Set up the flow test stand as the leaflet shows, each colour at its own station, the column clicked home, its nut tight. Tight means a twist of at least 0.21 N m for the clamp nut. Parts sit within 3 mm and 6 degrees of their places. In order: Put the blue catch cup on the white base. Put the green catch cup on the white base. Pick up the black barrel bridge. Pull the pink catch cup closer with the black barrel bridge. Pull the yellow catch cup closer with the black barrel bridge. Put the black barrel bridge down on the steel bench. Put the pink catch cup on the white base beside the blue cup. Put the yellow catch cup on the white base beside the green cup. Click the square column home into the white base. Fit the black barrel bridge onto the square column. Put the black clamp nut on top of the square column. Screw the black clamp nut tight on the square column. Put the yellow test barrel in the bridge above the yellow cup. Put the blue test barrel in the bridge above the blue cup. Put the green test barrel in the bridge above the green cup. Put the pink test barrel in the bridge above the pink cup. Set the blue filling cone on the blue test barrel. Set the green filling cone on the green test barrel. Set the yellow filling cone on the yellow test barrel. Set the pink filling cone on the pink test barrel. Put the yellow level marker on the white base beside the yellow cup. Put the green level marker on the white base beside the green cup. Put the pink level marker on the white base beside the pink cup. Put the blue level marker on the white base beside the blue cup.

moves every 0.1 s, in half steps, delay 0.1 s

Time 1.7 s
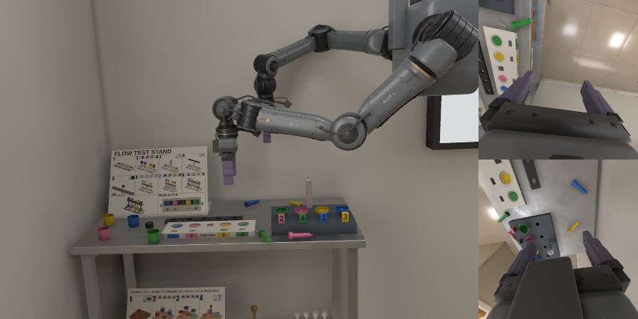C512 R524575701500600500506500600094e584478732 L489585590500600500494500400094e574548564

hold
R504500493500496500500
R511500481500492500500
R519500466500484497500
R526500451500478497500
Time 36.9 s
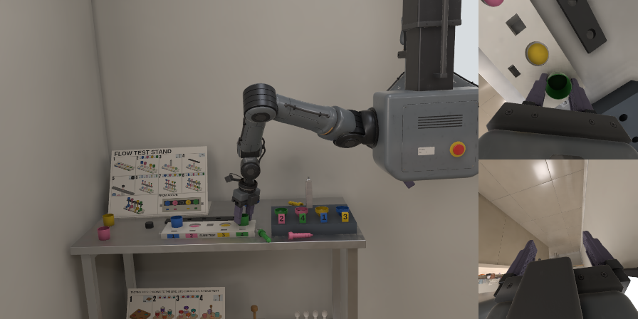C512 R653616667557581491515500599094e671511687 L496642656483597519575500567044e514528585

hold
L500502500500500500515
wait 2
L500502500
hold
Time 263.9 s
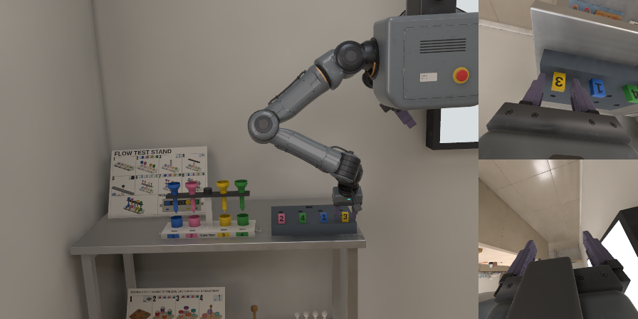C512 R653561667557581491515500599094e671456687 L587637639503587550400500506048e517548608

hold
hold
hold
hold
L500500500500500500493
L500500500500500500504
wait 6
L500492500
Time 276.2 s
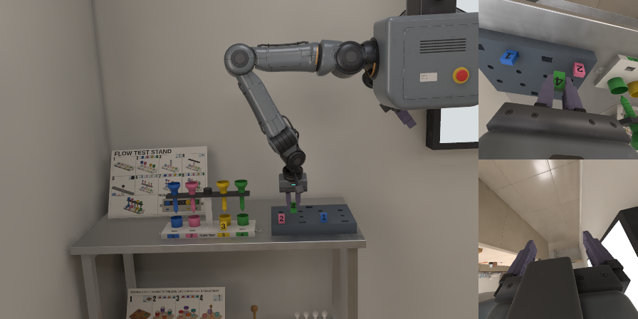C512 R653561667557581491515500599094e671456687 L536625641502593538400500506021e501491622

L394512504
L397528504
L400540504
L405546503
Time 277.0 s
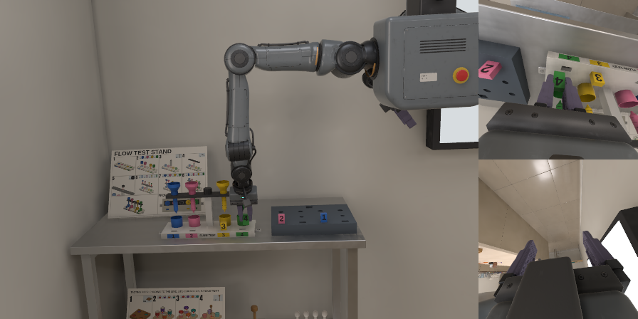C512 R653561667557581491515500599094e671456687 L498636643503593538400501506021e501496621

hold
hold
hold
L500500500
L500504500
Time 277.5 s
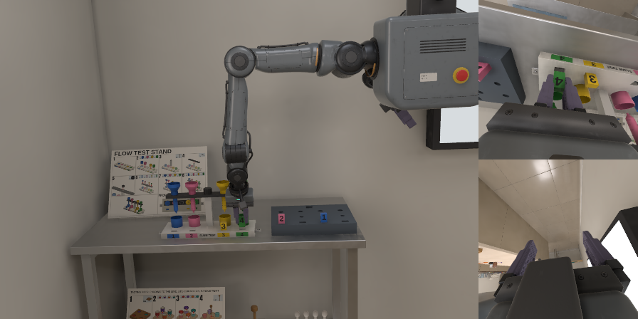C512 R653561667557581491515500599094e671456687 L495638643502593538400500506021e501498621

L500508500
L500510500
L500508500
L500508500
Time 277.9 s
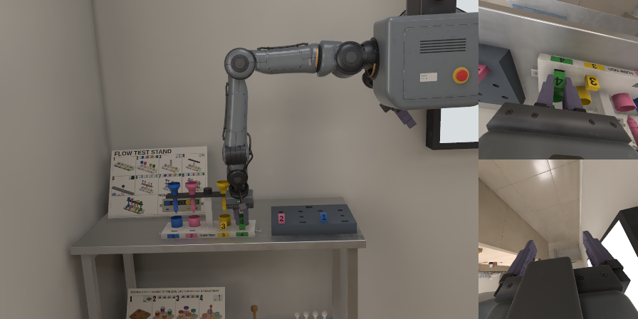C512 R653561667557581491515500599094e671456687 L495639643503593538400500506021e501500620

L500510500
L500510500
L500510500
L498508499
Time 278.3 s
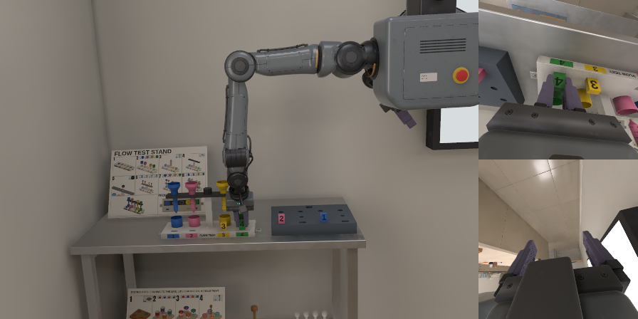C512 R653561667557581491515500599094e671456687 L495642643503593538400500506021e501502620

L498508499
hold
hold
hold
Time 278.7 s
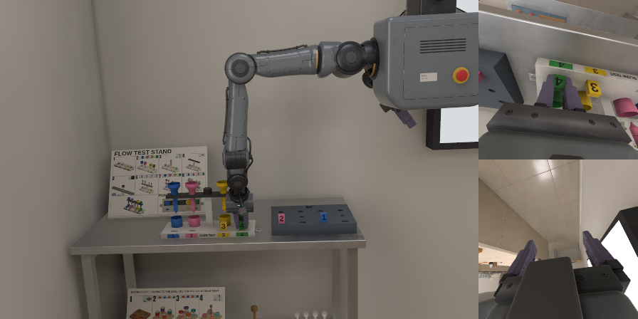C512 R653561667557581491515500599094e671456687 L495643643503593538400500506021e501503620

L500500500500500500517
hold
hold
hold
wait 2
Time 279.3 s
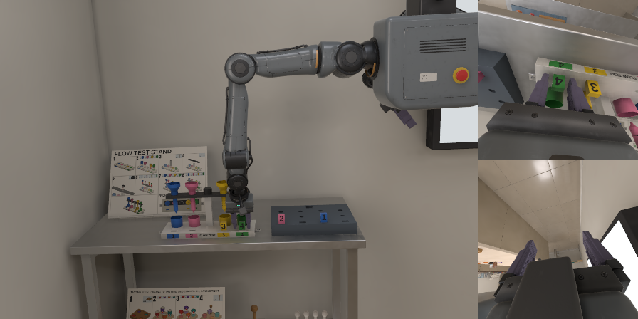C512 R653561667557581491515500599094e671456687 L495643643502593538400500506038e501503620

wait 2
L501492498
L501480496
L505466491
L513456490500500500512
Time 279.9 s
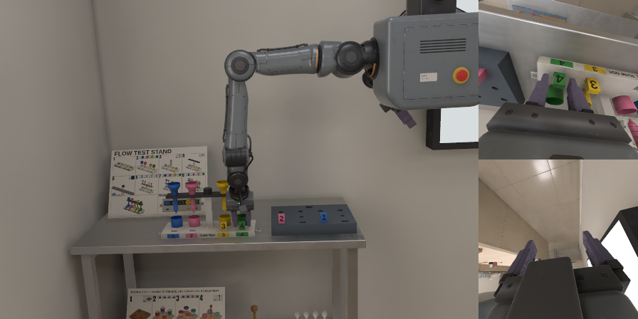C512 R653561667557581491515500599094e671456687 L496638642502593537400500506038e501499620

L538456493
L563464494
L589472494
L600478496
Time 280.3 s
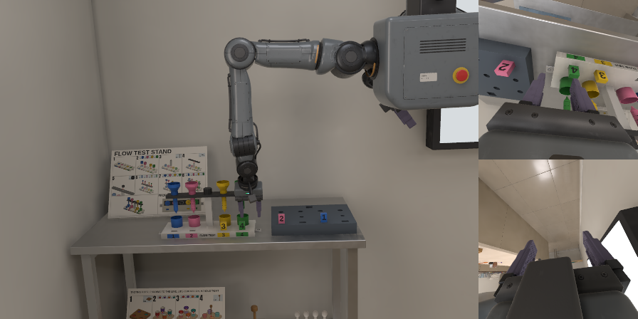C512 R653561667557581491515500599094e671456687 L509630640502593537400500506050e501491622

L602484498500500500500
L593488498
L569492499500500500500
L543496499
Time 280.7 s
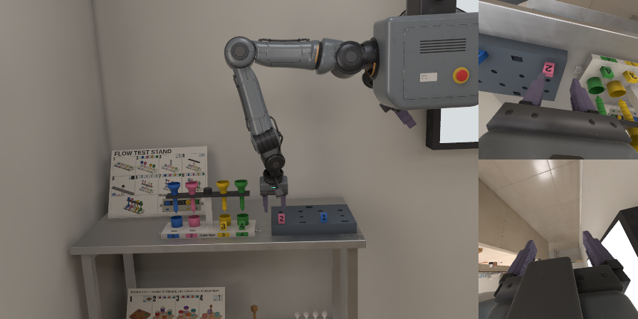C512 R654561667558581491515500599094e671456687 L528627640502593537400500506050e501492622

L521498500
hold
hold
hold
L500508503
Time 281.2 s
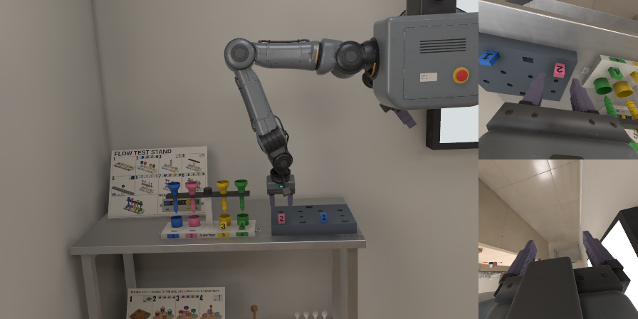C512 R653561667557581491515500599094e671456687 L531627640502593537400500506050e501493621

L500518506
L499528507
L498534509
L501532508
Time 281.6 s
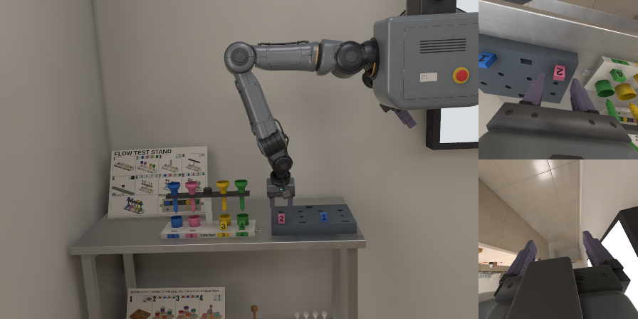C512 R653561667557581491515500599094e671456687 L531632641502593537400500506050e501498620

L500528506
L500520503
L502512501
L499506502
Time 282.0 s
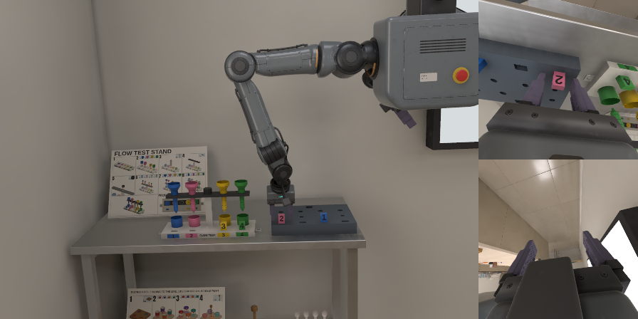C512 R653561667557581491515500599094e671456687 L531637642502593537400500506050e501502620

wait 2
L501500498500500500465
hold
L500500500
hold
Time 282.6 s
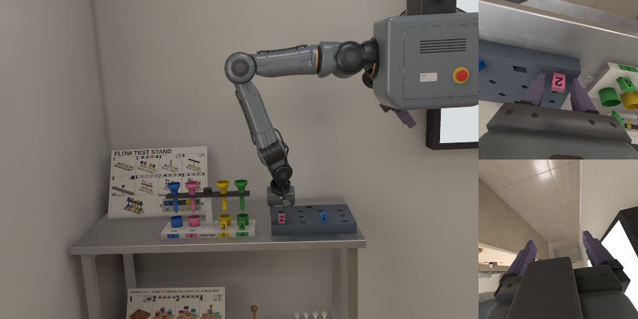C512 R653561667557581491515500599094e671456687 L531637642502593537400500506050e501503620

hold
hold
hold
hold
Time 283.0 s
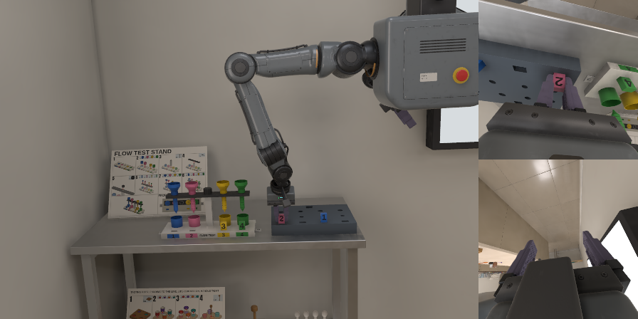C512 R653561667557581491515500599094e671456687 L531637642502593537400500506021e501503620

hold
L500500500500500500493
L500500500500500500504
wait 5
L500494500
L500486500
L498474499
L494464500
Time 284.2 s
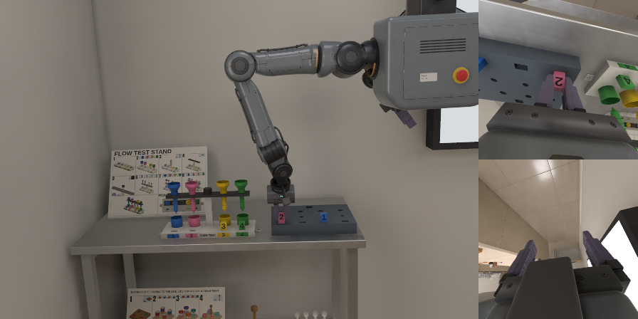C512 R653561667557581491515500599094e671456687 L531634642502593537400500506021e501500620

L483454501
L466444503
L448434503e512416505
L435428502e518406507
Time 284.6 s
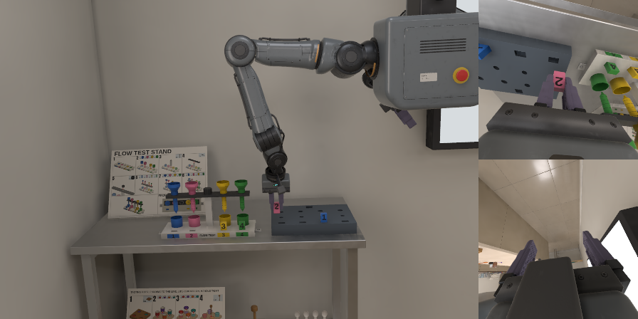C512 R653561667557581491515500599094e671456687 L526624643502593537400500506021e501490622

L428426504
L427426506
L422434505
L415448504
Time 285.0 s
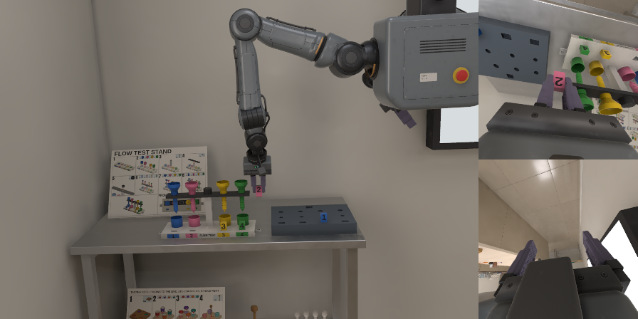C512 R653561667557581491515500599094e671456687 L508607643502593537400500506021e508467625

L407466505
L400482504
L397494504
L398504505
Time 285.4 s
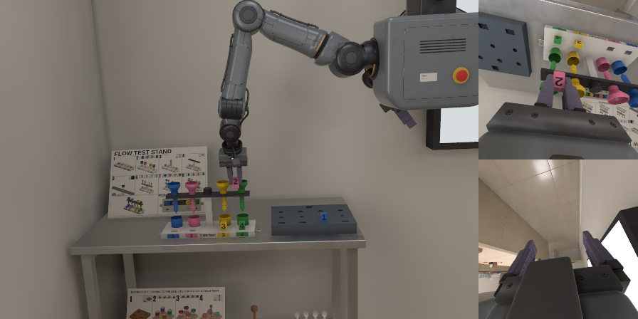C512 R653561667557581491515500599094e671456687 L486602644502593537400500506021e509465624

L404520505
L412538504
L428560501
L438578502
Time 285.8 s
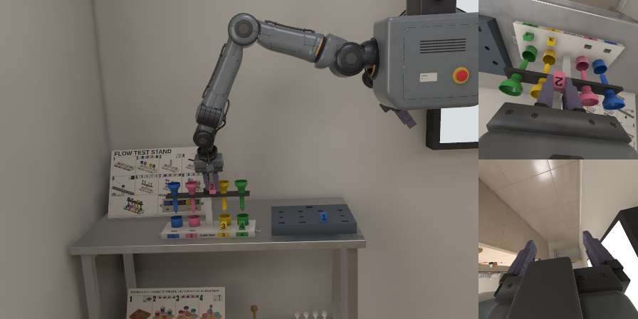C512 R653561667557581491515500599094e671456687 L467609645503593537400501506021e504478621

L445588503
L448590503
L451586503
L456578502
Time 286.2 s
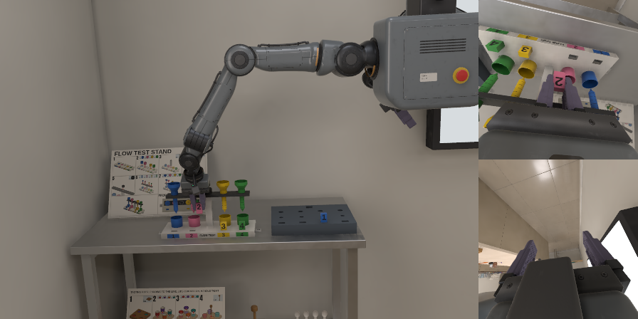C512 R653561667557581491515500599094e671456687 L455628645503593537400501506021e501502620

L467560501
L479538500
L487518500
L496506499
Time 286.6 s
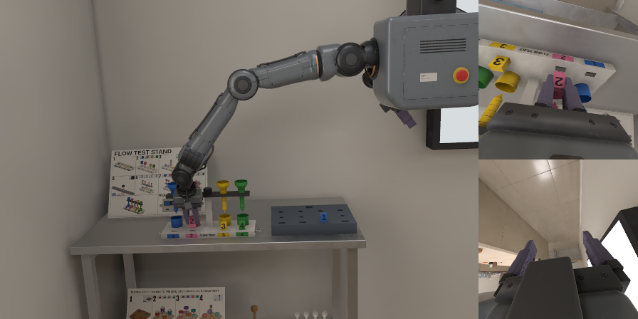C512 R653561667557581491515500599094e671456687 L450638646502593537400500506021e502516619

hold
hold
L500502500
L500506500
L502510501
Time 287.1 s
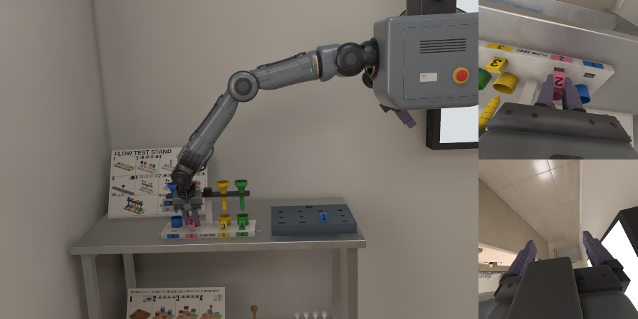C512 R653561667557581491515500599094e671456687 L450638645502593537400500506021e502517619

L500510500
L500508500
L500508500
L500510500
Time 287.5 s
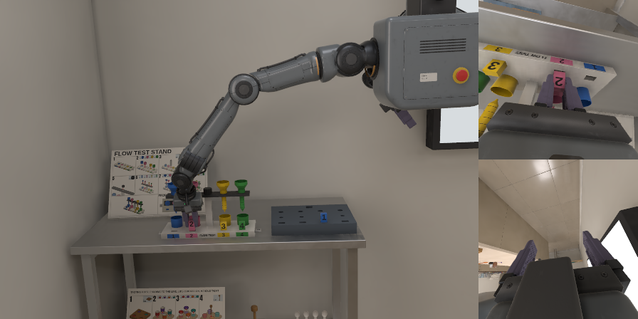C512 R653561667557581491515500599094e671456687 L450640645502593537400500506021e503519619

L500510500
L500510500
L500510500
L501508498
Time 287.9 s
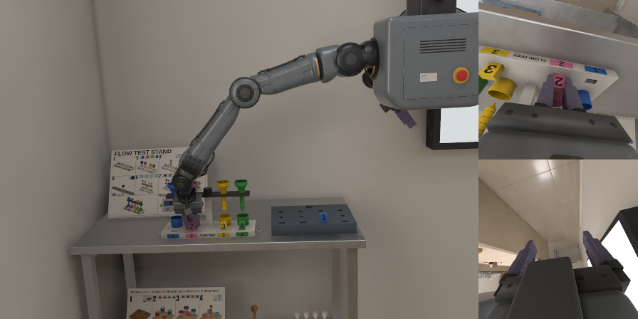C512 R653561667557581491515500599094e671456687 L450643646502593537400500506021e504522619

hold
hold
L500502500500500500517
hold
hold
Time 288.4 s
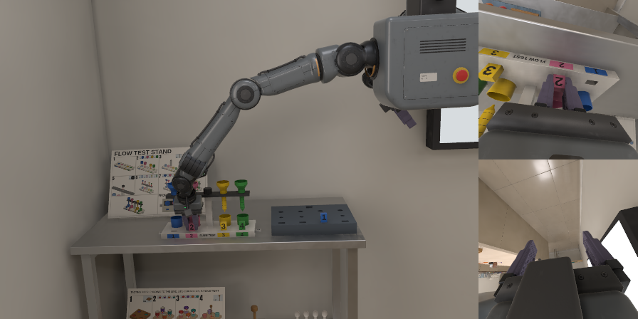C512 R653561667557581491515500599094e671456687 L450643646502593538400500506022e504522619

hold
hold
hold
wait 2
L500490497
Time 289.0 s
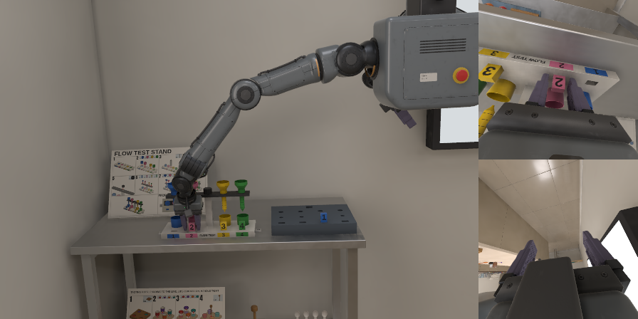C512 R653561667557581491515500599094e671456687 L450643645502593538400500506038e504523619

L501480496
L505466491
L516458490500500500512
L539462491497500500500
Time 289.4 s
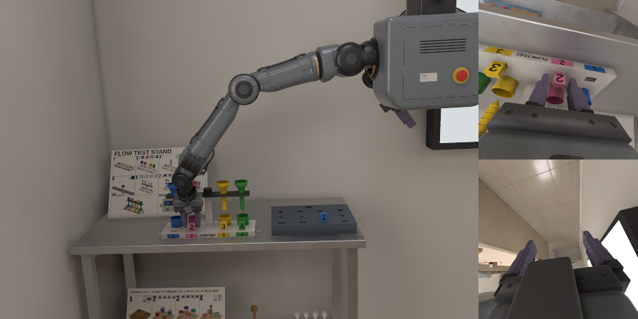C512 R653561667557581491515500599094e671456687 L451638644502593538400500506038e502513619

L565474492
L589486494498500499500
L603494493496500499500
L607496494
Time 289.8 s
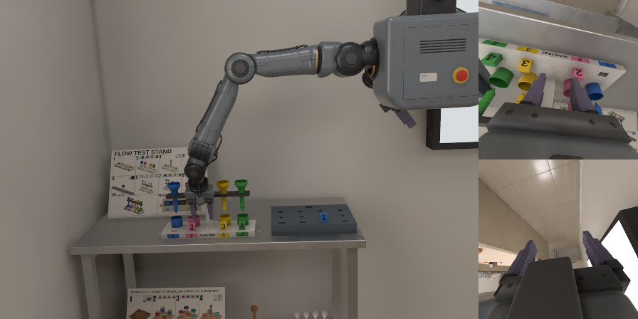C512 R653561667557581491515500599094e671456687 L466632643501593536400499505050e501498620

L607494494
L607494494496500499500
L609496496
L608496497498502499500
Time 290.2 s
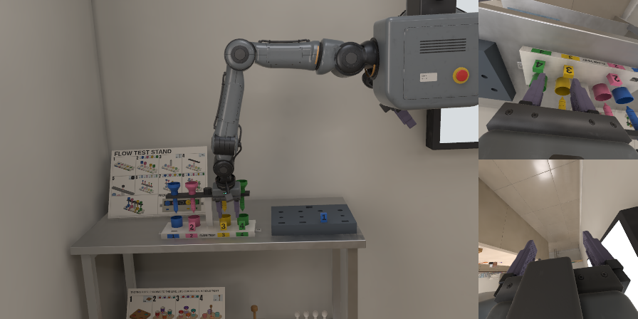C512 R653561667557581491515500599094e671456687 L490631642501594533400499505050e501490621

L607496494497502500500
L607494494496500499500
L607494494496500499500
L606496496
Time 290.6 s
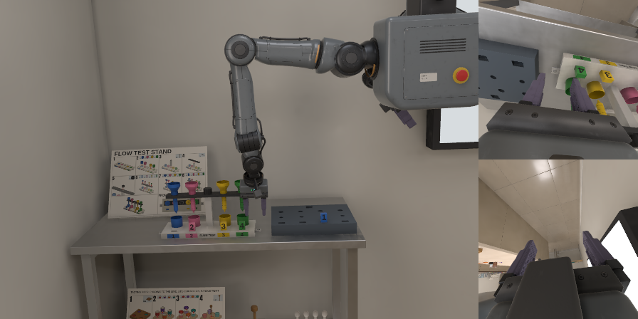C512 R653561667557581491515500599094e671456687 L511630641501595531400500506050e502489621

L609496496497500500500
L607496494496500499500
L606494496
L607494494497500500500
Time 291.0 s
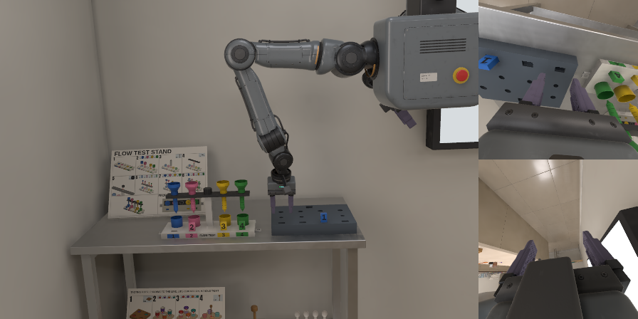C512 R653561667557581491515500599094e671456687 L537629640501596529400500506050e501495621

L607496491497500500500
L602496495497500500500
L592496497497500500500
L569496499
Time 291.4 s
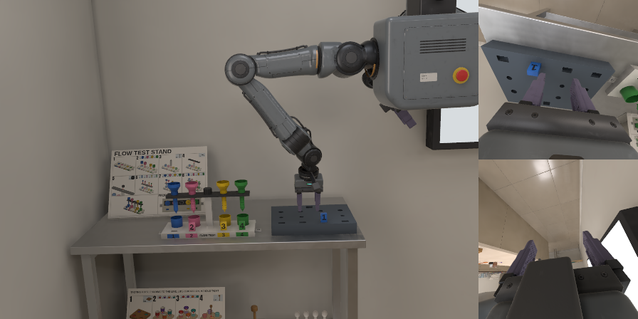C512 R653561667557581491515500599094e671456687 L560628638501596526400499506050e501510619

L544498498498500499500
L520500498
hold
hold
